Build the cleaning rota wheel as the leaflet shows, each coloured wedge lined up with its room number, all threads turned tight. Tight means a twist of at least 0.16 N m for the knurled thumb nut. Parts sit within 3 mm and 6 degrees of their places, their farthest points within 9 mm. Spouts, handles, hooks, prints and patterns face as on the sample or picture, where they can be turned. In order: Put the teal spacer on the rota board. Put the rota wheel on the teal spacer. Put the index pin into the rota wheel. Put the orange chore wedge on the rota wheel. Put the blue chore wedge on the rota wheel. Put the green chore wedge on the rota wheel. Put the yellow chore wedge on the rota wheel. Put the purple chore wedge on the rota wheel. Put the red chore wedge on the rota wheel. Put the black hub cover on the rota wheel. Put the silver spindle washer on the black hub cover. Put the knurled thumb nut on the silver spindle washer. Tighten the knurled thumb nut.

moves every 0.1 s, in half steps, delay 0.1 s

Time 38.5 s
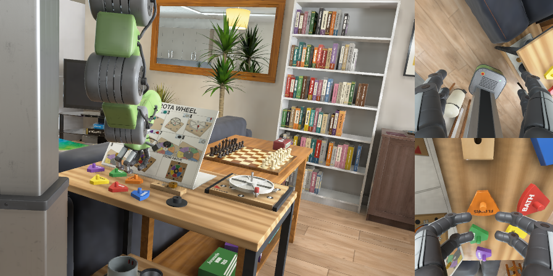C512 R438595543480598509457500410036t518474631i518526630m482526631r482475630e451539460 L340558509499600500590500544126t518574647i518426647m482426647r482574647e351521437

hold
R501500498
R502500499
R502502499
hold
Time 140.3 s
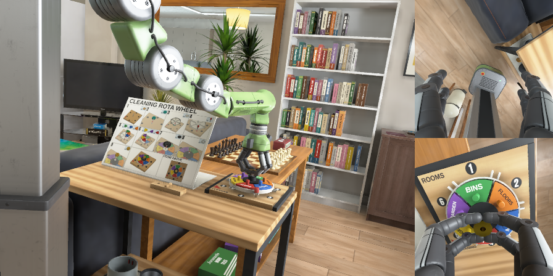C512 R545589538500600499570499429000t519490628i518506628m482506628r482494628e493517482 L340558509499600500590501544126t518574647i518426647m482426647r482574647e351521437

R498494499500622500500t500501500i500499499m500499500r500502499
R500496500501622498500i500500499m500501500r500501499
R500496500501622498500t500500501i500501500r500499500
R500496500501622498500t500499501m500501501
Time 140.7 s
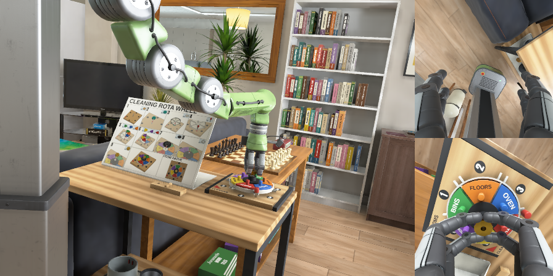C512 R545588538500600499490499400001t519491629i518507629m482507629r482493629e493519482 L340558509499600500590501544126t518574647i518426647m482426647r482574647e351521437

R499496498500622500500i500501500m500501501r500498500
R499498498500622500500
R499498498500622500500t500499501m500501501
R499498498500622500500i500501501r500499501
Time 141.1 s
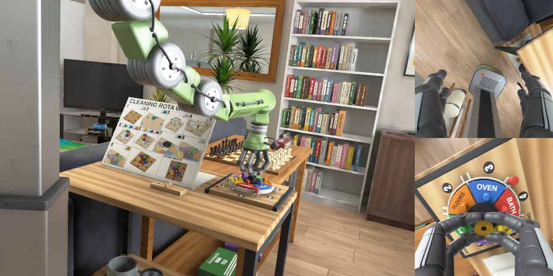C512 R545588539500600500418500443002t519490630i518508630m482508629r482492629e493520481 L340558509499600500590501544126t518574647i518426647m482426647r482574647e351521437

R499498498500622500500m500501501r500499501
R499498498500622500500
R499498498499622502500t500499500r500499500
R499498498499624502500
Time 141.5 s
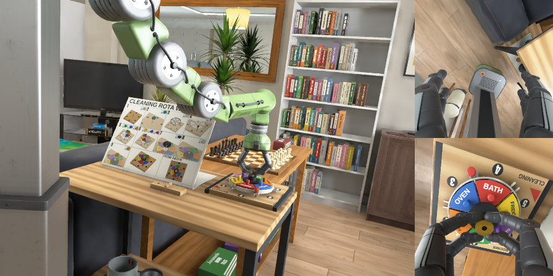C512 R545588539500600500404500526004t519489630i518509630m482509630r482491630e493522481 L340558509499600500590500544126t518574647i518426647m482426647r482574647e351521437

R499498498500624500500
R499498498500622500500
R499498498500622500500
R499498498500622500500i500501500
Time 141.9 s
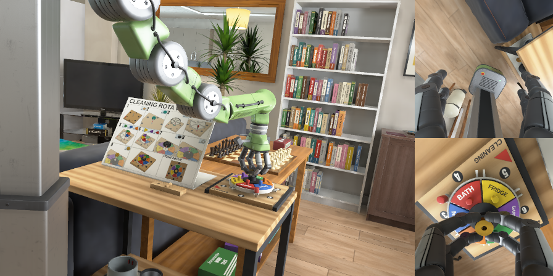C512 R545588539500600501459499591005t519489630i518509630m482509630r482491630e493523481 L340558509499600500590500544126t518574647i518426647m482426647r482574647e351521437

R499498498498622499500
R499498498500622500500
R499498498500622500500
R499498498500614500500
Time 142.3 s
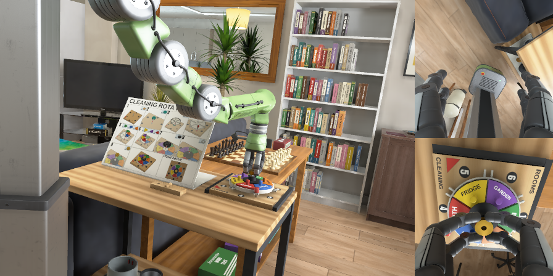C512 R545588539500600500543500590005t519488630i518509630m482509630r482490630e493523481 L340558509499600500590500544126t518574647i518426647m482426647r482574647e351521437

R499498498500574500500
R499498498500530500500
hold
hold
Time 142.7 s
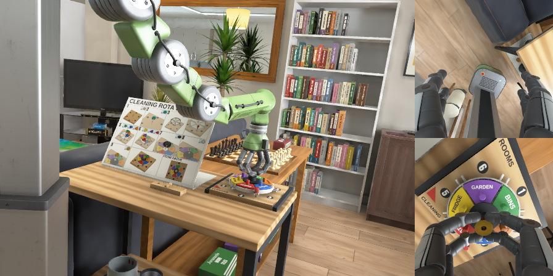C512 R545588539500600500584500554005t519488630i518509630m482509630r482490630e493523481 L340558509499600500590501544126t518574647i518426647m482426647r482574647e351521437

R499498498500496500500
R499498498500488500500t500499500i500502500m500502500r500498500
R499498498502470501500t500496500i500505500m500505500r500495500
R499498498502450501500t500495500i500507500m500507500r500493500
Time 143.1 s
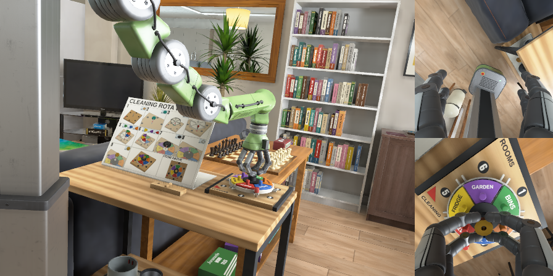C512 R545588539500600500582500557005t519488630i518510630m482510630r482490630e493523481 L340558509499600500590500544126t518574647i518426647m482426647r482574647e351521437

R499498498500418500500m500506500
R499498498500394500500
R499498498500380500500
R499496498500378500500
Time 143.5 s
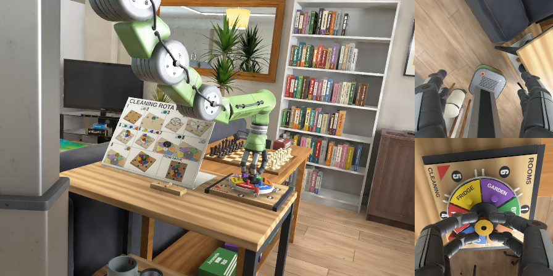C512 R545588538500600500541500591017t519484630i518516630m482516630r482484630e493523481 L340558509499600500590501544126t518574647i518426647m482426647r482574647e351521437

R498496499502378501500
R498496499502378501500
R497500497500376500500
R497498497501378498500
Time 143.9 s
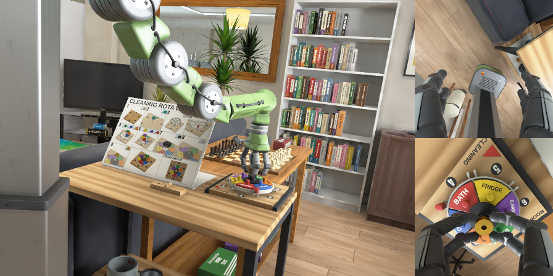C512 R545588539499600500456499590017t519483630i518517630m482517630r482483630e493522481 L340558509499600500590501544126t518574647i518426647m482426647r482574647e351521437

R496498499500378500500
R498496499500378500500
R498496499500376500500
R499498498502376501500
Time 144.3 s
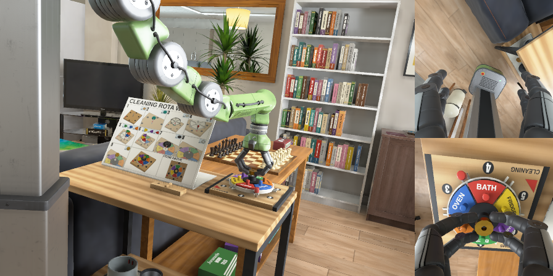C512 R545588539499600500403500524017t519483630i518517630m482517630r482483630e493521482 L340558509499600500590501544126t518574647i518426647m482426647r482574647e351521437

R497498497502378501500
R499498498500378500500
R499498498500378500500
R498496499501378498500
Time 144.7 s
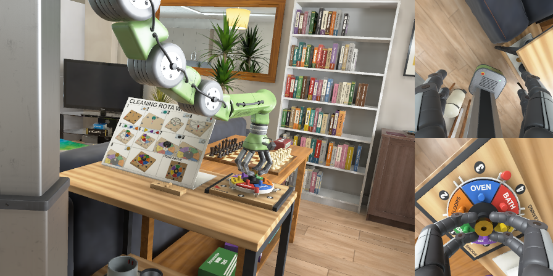C512 R545589539499600500420499440017t519483630i518517630m482517630r482483630e494520482 L340558509499600500590501544126t518574647i518426647m482426647r482574647e351521437

R497498497500378500500
R497496497500376500500
R499496498502378501500
R499498498502378501500
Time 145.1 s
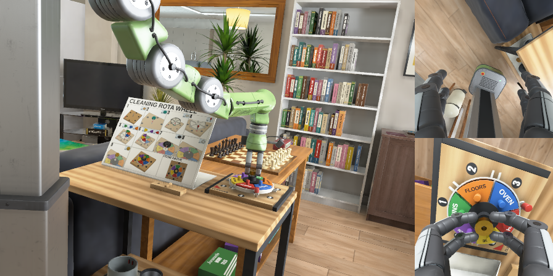C512 R545588539500600499495499400017t519483630i518517630m482517630r482483630e493518482 L340558509499600500590501544126t518574647i518426647m482426647r482574647e351521437

R499498498502378501500
R497498497500376500500
R499498498500378500500
R499498498500386500500
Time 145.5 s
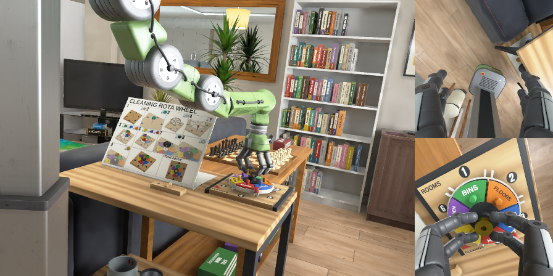C512 R545588539500600500573500432017t519483630i518517630m482517630r482483630e493517482 L340558509499600500590501544126t518574647i518426647m482426647r482574647e351521437

R499496498502426501500
R499498496500470500500
R499496498
hold
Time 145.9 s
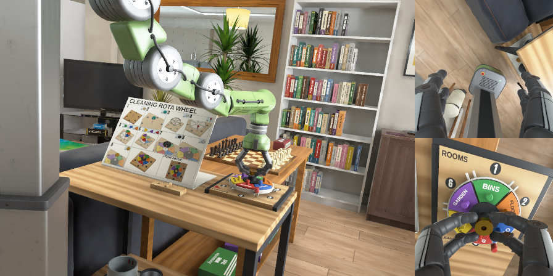C512 R545588538500600500598500480017t519483630i518517630m482517630r482483630e493515482 L340558509499600500590501544126t518574647i518426647m482426647r482574647e351521437

Rt500504500i500498500m500498500r500502500
R499498498502504501500t500506500i500496500m500495500r500504500
R498498499502506501500i500496500
R498498499500508500500i500496500m500495500r500504500
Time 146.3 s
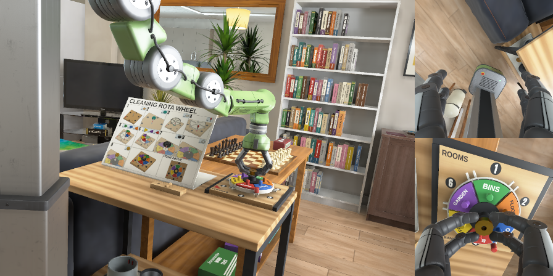C512 R545588539500600500598500480013t519486630i518515630m482515630r482484630e493515482 L340558509499600500590501544126t518574647i518426647m482426647r482574647e351521437

R498496499501510498500t500500499i500497499m500497499r500503499
R499496498501520498500t500505497i500491495m500491495r500509495
R499498498500538500500t500509494i500486491m500486491r500515491
R498498499500572500500t500508496i500487493m500488493r500513493
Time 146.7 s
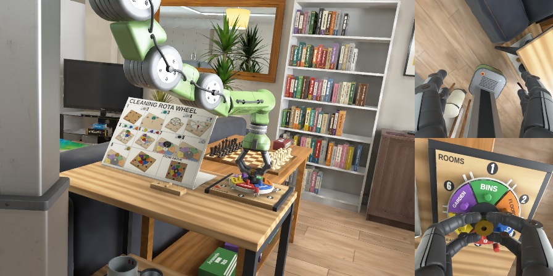C512 R545588539500600500596500471005t519490629i518511629m482510629r482489629e493516482 L340558509499600500590501544126t518574647i518426647m482426647r482574647e351521437

R498496499500604500500t500505498i500493497m500492496r500506498
R498496499500620500500
R498496499500624500500t500504498i500494497m500493496r500505498
R498498499500624500500t500503499i500495498m500494497r500504499
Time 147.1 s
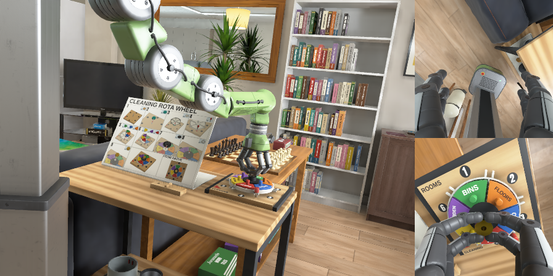C512 R545588539500600500558500419001t519492629i518508629m482509629r482492628e493517482 L340558509499600500590500544126t518574647i518426647m482426647r482574647e351521437

R498498499500624500500t500502499i500497499m500496498r500502499
R498498499498624499500t500501500i500498500m500497499r500501500
R498498499498624499500t499500500i500499500m500498499r500500501
R498498499500624500500m500499500r500499501
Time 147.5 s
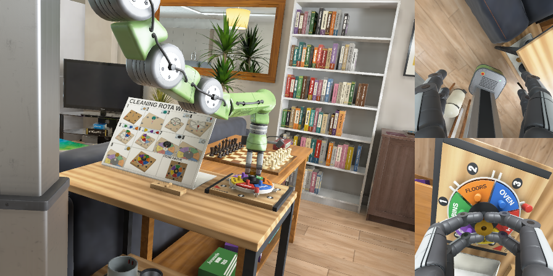C512 R545588539500600500474500403001t519492629i518509629m482509630r482493628e493519482 L340558509499600500590500544126t518574647i518426647m482426647r482574647e351521437

R498498499500624500500t500499500i500500501
R498498499500624500500t500501500r500499501
R498500499500624500500t500501500
R498500499500624500500t500499500m500500499r500499501
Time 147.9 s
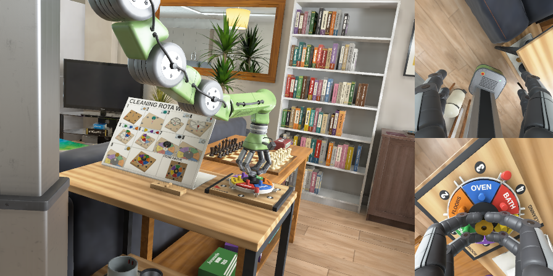C512 R545588539499600500409500459003t519491630i518509630m482510630r482492629e493520482 L340558509499600500590500544126t518574647i518426647m482426647r482574647e351521437

R498500499498624499500t500499500
R498500499498624499500m500501500
R498500499500624500500t500501500m500499500
R498498499500624500500
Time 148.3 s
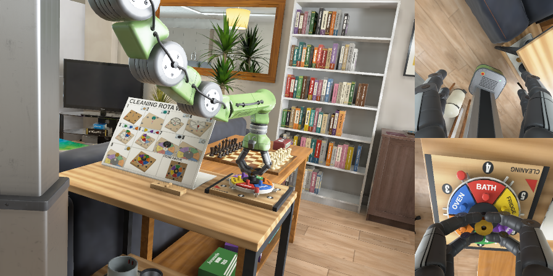C512 R545588539500600500411500545003t518490630i518509630m482510630r482492630e493521482 L340558509499600500590500544126t518574647i518426647m482426647r482574647e351521437

R499500498500624500500t500500501i500501500m500500501r500499500
R499500498500624500500
R499500498500624500500
R499500498500624500500r500499501
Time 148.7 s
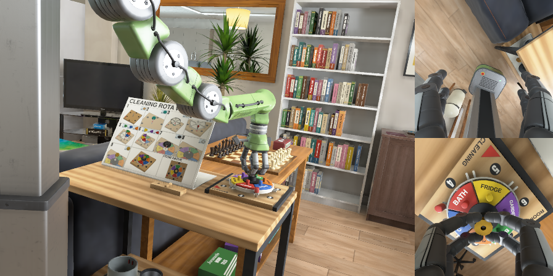C512 R545588539500600500478500598003t519490631i518509630m482510631r482491630e493523481 L340558509499600500590501544126t518574647i518426647m482426647r482574647e351521437

R499498498500624500500
R499498498500624500500
R499500498500616500500
R497500497500576500500t500500499
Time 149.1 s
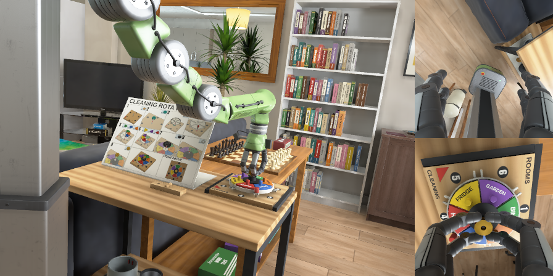C512 R545588539500600500562500579003t519490631i518509630m482510631r482491630e493523481 L340558509499600500590500544126t518574647i518426647m482426647r482574647e351521437

R497498497500530500500
hold
hold
R499498498500496500500i500501500m500501499
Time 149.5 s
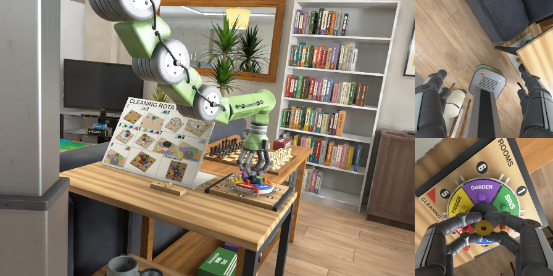C512 R545588539500600500584500554004t519490630i518510630m482510631r482491630e493523481 L340558509499600500590501544126t518574647i518426647m482426647r482574647e351521437

R499498498500490500500t500497501i500504501m500503500r500496501
R498498499501470498500t500494501i500506501m500506500r500494501
R498498499502448499500t500494501i500507501m500506501r500493501
R499498498502418501500t500496500m500505500r500494500
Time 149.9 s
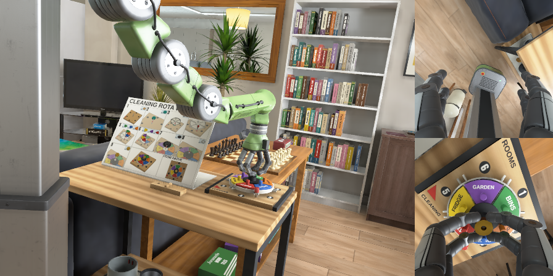C512 R545588539500600500579500562009t519487631i518512630m482512631r482488631e493523481 L340558509499600500590500544126t518574647i518426647m482426647r482574647e351521437

R499498498500394500500r500497500
R499498498500380500500
R498496499500378500500
R499498498500378500500
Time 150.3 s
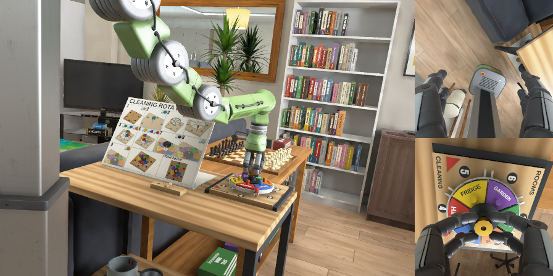C512 R545589539500600501520499598018t518483631i518517631m482517631r482483631e493523481 L340558509499600500590501544126t518574647i518426647m482426647r482574647e351521437

R498496499500378500500
R499498498500376500500
R498498499502378501500
R497498497500378500500
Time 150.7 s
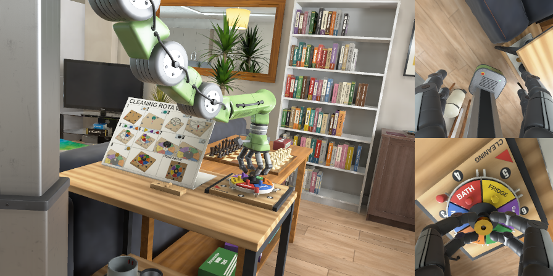C512 R545588539500600500438500578018t518483631i518517631m482517631r482483631e493522482 L340558509499600500590501544126t518574647i518426647m482426647r482574647e351521437

R499496498500378500500
R498496499500376500500
R498498499502376501500
R496498499502378501500
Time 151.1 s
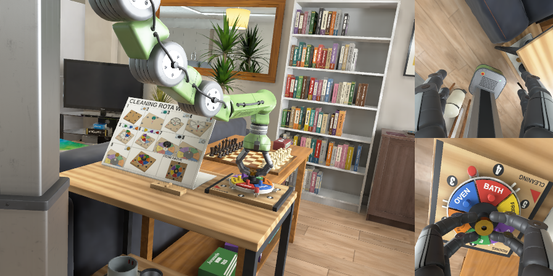C512 R545588539499600500400499502018t518483631i518517631m482517631r482483631e494520482 L340558509499600500590501544126t518574647i518426647m482426647r482574647e351521437

R497498497501378498500
R497498497501378498500
R499498498500378500500
R499496498500378500500
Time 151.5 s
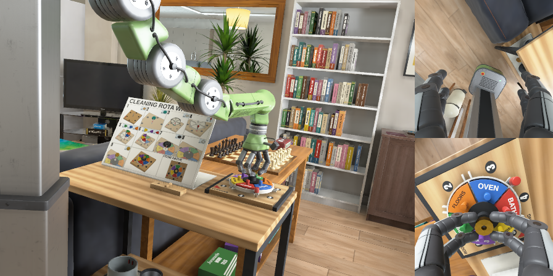C512 R545589539500600500434500425018t518483631i518517631m482517631r482483631e493520482 L340558509499600500590501544126t518574647i518426647m482426647r482574647e351521437

R499496498502376501500
R497498497500378500500
R499498496500378500500
R499498498500378500500
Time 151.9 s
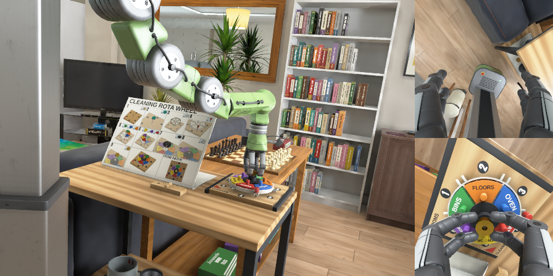C512 R545589539500600499516500401018t518483631i518517631m482517631r482483631e493518482 L340558509499600500590501544126t518574647i518426647m482426647r482574647e351521437

R499498498502376501500
R499496498502376501500
R499498498500386500500
R499498498500426500500
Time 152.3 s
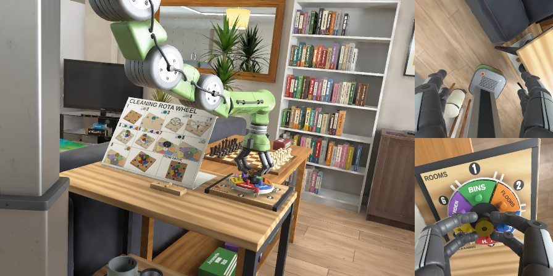C512 R545589539500600500586500449018t518483631i518517631m482517631r482483631e493516482 L340558509499600500590501544126t518574647i518426647m482426647r482574647e351521437

hold
hold
R499496498500500500500
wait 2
R497498497500502500500t500504500i500497500m500497500r500503500
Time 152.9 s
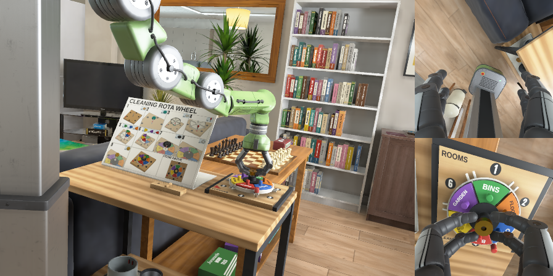C512 R545588539500600500598500480018t518483631i518517631m482517631r482483631e494515482 L340558509499600500590501544126t518574647i518426647m482426647r482574647e351521437

R497498497500506500500t500506500i500495500m500495500r500505500
R497498497500508500500i500495500m500495500r500505500
R499498498501510498500t500500499i500499499m500499499r500501499
R499498498501522498500t500502498i500494497m500494497r500506497
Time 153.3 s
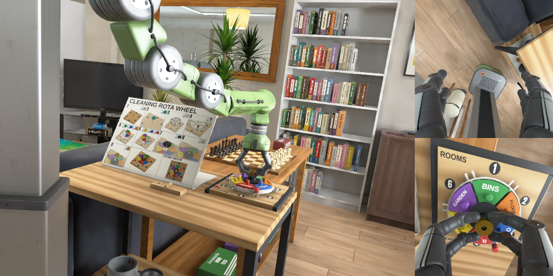C512 R545589539500600500597500477009t519488631i518514631m482514631r482487631e493515482 L340558509499600500590501544126t518574647i518426647m482426647r482574647e351521437

R498498499500538500500t500505496i500490494m500490494r500510494
R498496499500570500500
R498496499500602500500t500503498i500494496m500495497r500505497
R496496499501620498500t500502499i500495497m500495497
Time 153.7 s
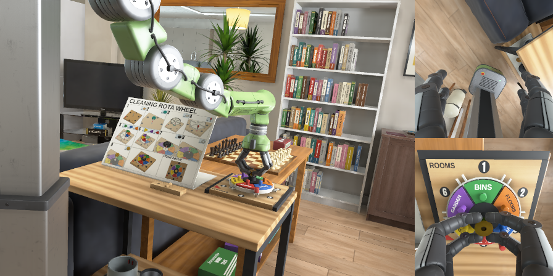C512 R545589538500600499587500450003t519491629i518510629m482509628r482492628e493516482 L340558509499600500590501544126t518574647i518426647m482426647r482574647e351521437

R496494499501624498500t500504499i500493497m500493497r500505498
R498496501500624500500
R498496501500624500500
R498496499500624500500i500494498m500495498r500503500
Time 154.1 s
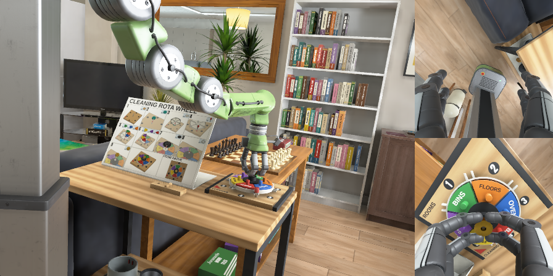C512 R545589539500600499518499402001t519492629i518509629m482509628r482493628e493518482 L340558509499600500590501544126t518574647i518426647m482426647r482574647e351521437

R498496499501624498500t500501500i500496499m500497499r500501501
R500496500501626498500i500498499m500498499r500499501
R500496500500624500500t500500501i500499499m500499499r500498501
R498498499500624500500i500499499
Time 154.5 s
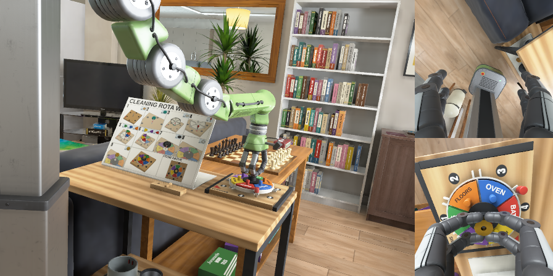C512 R545589539500600500435500424002t519491630i518509630m482509629r482493629e493520482 L340558509499600500590500544126t518574647i518426647m482426647r482574647e351521437

R498498499500624500500t500499500i500499499m500501500r500498501
R499498498498624499500r500498501
R501498498500624500500i500499500
R501498498500624500500i501500500r500498501
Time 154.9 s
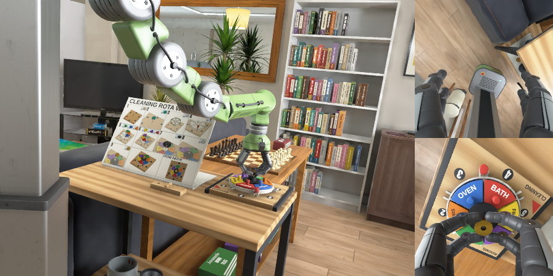C512 R545589539500600500400500502004t519490630i518510630m482509629r482492629e493521482 L340558509499600500590500544126t518574647i518426647m482426647r482574647e351521437

R499498498500624500500m500501501
R499498498500624500500
R499498498500624500500
R499498498500624500500
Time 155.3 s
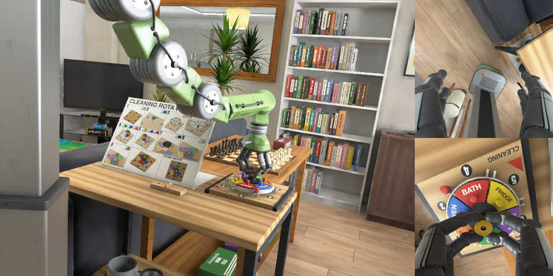C512 R545589539500600500438500578004t519490630i518510630m482510630r482491629e493522481 L340558509499600500590500544126t518574647i518426647m482426647r482574647e351521437

R499498498500624500500
R499498498500624500500
R499498498500624500500
R497498497500624500500t500499501
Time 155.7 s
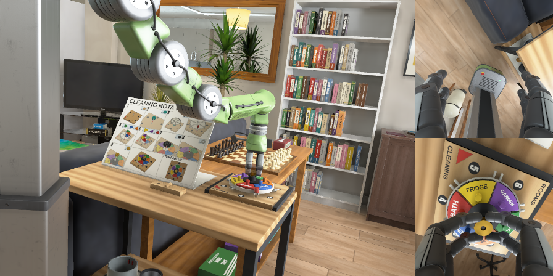C512 R545589539500600500522500598004t519490630i518510630m482510630r482491629e493523481 L340558509499600500590501544126t518574647i518426647m482426647r482574647e351521437

R497498497500616500500
R497498497500574500500
R497498497500530500500
hold
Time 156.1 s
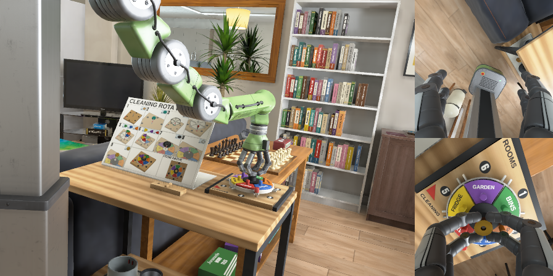C512 R545589539500600500582500557005t519489631i518510630m482510630r482491630e493523481 L340558509499600500590501544126t518574647i518426647m482426647r482574647e351521437

hold
R497498497502496501500
R497498497502490501500t500499500i500501500m500502500r500497501
R499498498500472500500t500496500i500504500m500504500r500494501
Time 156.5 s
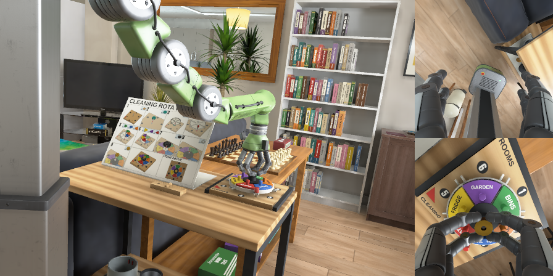C512 R545589539500600500583500555005t519489631i518511630m482510630r482491630e493523481 L340558509499600500590501544126t518574647i518426647m482426647r482574647e351521437

R499498498501450498500t500494500i500506500m500506500r500493501
R498498499501422498500r500494501
R499498498500400500500
R501496498500388500500
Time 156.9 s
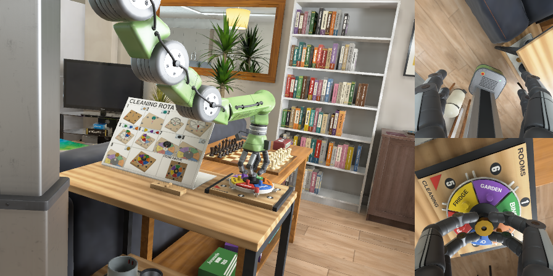C512 R545589539500600500560499580016t519484631i518516630m482515630r482485631e493524481 L340558509499600500590501544126t518574647i518426647m482426647r482574647e351521437

R501496498500386500500
R498498499500386500500
R498498499500386500500
R496496499502386501500
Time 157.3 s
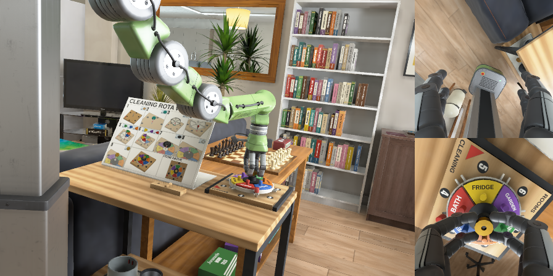C512 R545589539500600500484500599018t519483631i518517631m482517630r482483631e493522481 L340558509499600500590501544126t518574647i518426647m482426647r482574647e351521437

R497496497502386501500
R499498498500386500500
R499498498500386500500
R498496499500386500500
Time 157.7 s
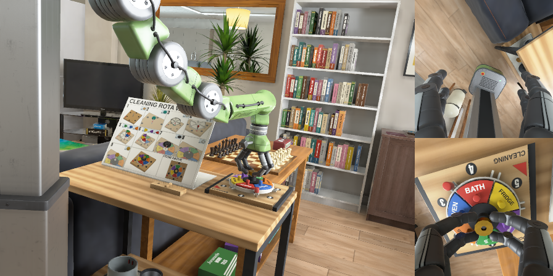C512 R545589539499600500417499556018t519483631i518517631m482517630r482483631e493522481 L340558509499600500590500544126t518574647i518426647m482426647r482574647e351521437

R497498497500386500500
R498498499501386498500
R499498498500386500500
R497496497500386500500
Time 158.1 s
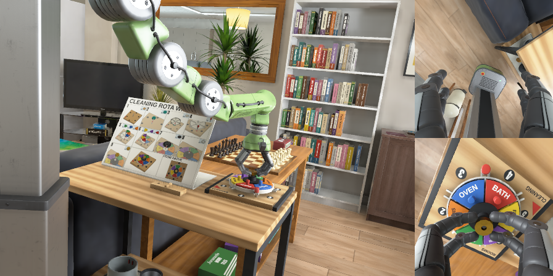C512 R545589539500600500403499478018t519483631i518517631m482517630r482483631e493520482 L340558509499600500590501544126t518574647i518426647m482426647r482574647e351521437

R497496497502386501500
R497498497502386501500
R499498498500386500500
R499498498500386500500
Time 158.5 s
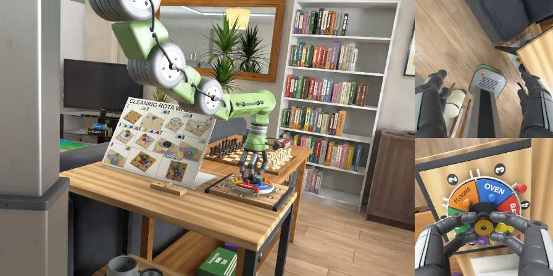C512 R545589539499600500450499414018t519483631i518517631m482517630r482483631e493519482 L340558509499600500590501544126t518574647i518426647m482426647r482574647e351521437

R499498498500386500500
R499498498502386501500
R497498497502394501500
R499496498500432500500
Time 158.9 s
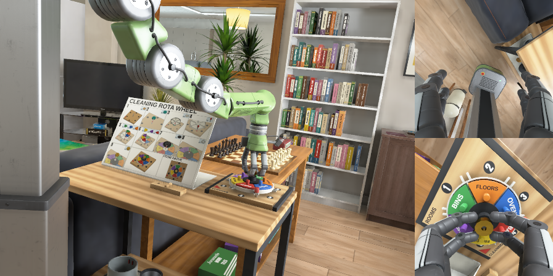C512 R545589539500600499529499404018t519483631i518517631m482517630r482483631e494518482 L340558509499600500590501544126t518574647i518426647m482426647r482574647e351521437

R499496498501474498500
hold
R496498499500500500500
R498498499
